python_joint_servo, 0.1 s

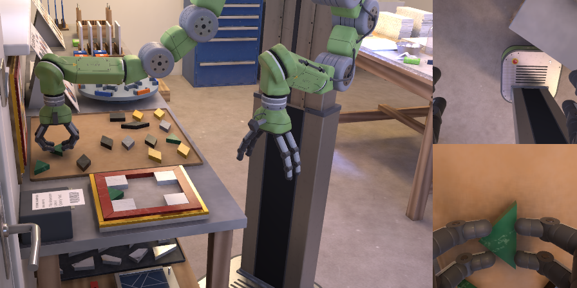R joints 29 20 19 55 142 115 -34, 513 -442 18, 0 0 -100, -83 55 0, 20, tips 18 -19 130, 18 17 130, -18 16 130, -18 -18 131. L joints 2 -57 76 91 124 143 -148, 330 204 137, 0 0 -100, 0 -100 0, 126, tips 18 74 147, 18 -74 147, -18 -74 147, -18 74 147. Torso joints 818. Base. Camera 1304 841 682, -71 -59 -40, -65 76 5
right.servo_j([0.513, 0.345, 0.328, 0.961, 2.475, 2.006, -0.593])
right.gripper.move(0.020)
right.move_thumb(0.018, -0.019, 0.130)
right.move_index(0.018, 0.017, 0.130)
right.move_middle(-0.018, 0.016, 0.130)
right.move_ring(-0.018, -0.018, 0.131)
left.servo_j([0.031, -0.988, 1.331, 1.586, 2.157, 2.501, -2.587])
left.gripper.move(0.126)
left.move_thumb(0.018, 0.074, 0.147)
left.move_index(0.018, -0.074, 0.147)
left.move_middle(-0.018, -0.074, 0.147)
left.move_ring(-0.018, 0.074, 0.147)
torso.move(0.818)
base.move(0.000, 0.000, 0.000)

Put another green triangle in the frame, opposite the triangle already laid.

right.servo_j([0.509, 0.311, 0.389, 0.997, 2.423, 2.102, -0.642])
right.gripper.move(0.004)
right.move_thumb(0.018, -0.015, 0.128)
right.move_index(0.018, 0.009, 0.126)
right.move_middle(-0.018, 0.008, 0.126)
right.move_ring(-0.018, -0.008, 0.126)
left.servo_j([0.032, -0.990, 1.331, 1.588, 2.158, 2.500, -2.587])
